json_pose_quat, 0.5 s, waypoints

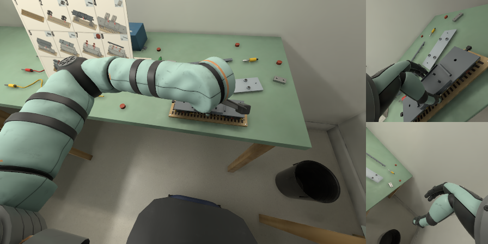R 458 -430 1222, 0 0 -100, 100 0 0, 54, tips 13 6 105, 18 72 105, 4 73 106. L 493 1 852, 0 0 -100, -100 1 0, 57, tips 13 -5 105, 18 -74 105, 3 -74 105. Base. Camera 229 14 1199, 47 14 -87, 18 -98 -6
{"right": {"position": [0.458, -0.430, 1.222], "rotation": [0.001, -0.708, -0.706, 0.000], "gripper": 0.054, "thumb": [0.013, 0.006, 0.105], "index": [0.018, 0.072, 0.105], "middle": [0.004, 0.073, 0.106]}, "left": {"position": [0.493, 0.001, 0.852], "rotation": [0.001, 0.703, -0.711, 0.000], "gripper": 0.057, "thumb": [0.013, -0.005, 0.105], "index": [0.018, -0.074, 0.105], "middle": [0.003, -0.074, 0.105]}, "base": [0.000, 0.000, 0.000]}

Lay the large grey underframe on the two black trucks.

{"right": {"gripper": 0.055, "thumb": [0.013, 0.005, 0.105]}, "left": {"position": [0.493, 0.001, 0.843], "rotation": [0.001, 0.703, -0.711, 0.001], "gripper": 0.042, "thumb": [0.014, -0.027, 0.103], "index": [0.018, -0.060, 0.104], "middle": [0.004, -0.065, 0.104]}}
